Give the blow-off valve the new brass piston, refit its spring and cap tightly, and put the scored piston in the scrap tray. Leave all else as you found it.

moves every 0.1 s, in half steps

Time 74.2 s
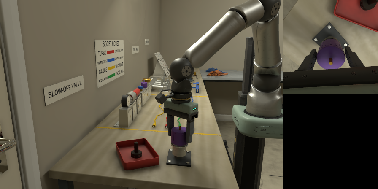C512 R534576428500600500434500576068e605467452

R500500502500492500500
R500500502500456500500e490494517
R500500500500416500500
R500500500500398500500
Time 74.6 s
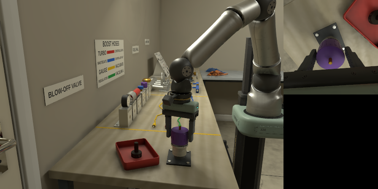C512 R534576429500600500409500541068e603466455

R500500500500396500500
R500500500500396500500
R500500500500396500500
R500500500500396500500e480494530
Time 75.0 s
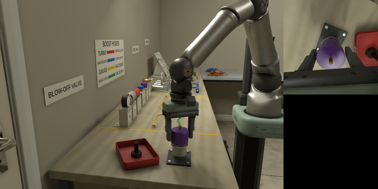C512 R534576428500600500407500464068e600465461

R500500500500396500500
R500500500500396500500
R500500498500396500500
R500500500500396500500
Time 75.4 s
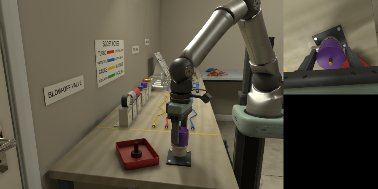C512 R533576428500600500460500408068e596464466

R500500500500396500500
R500500500500394500500
R500500500500394500500e480502530
R500502502500396500500
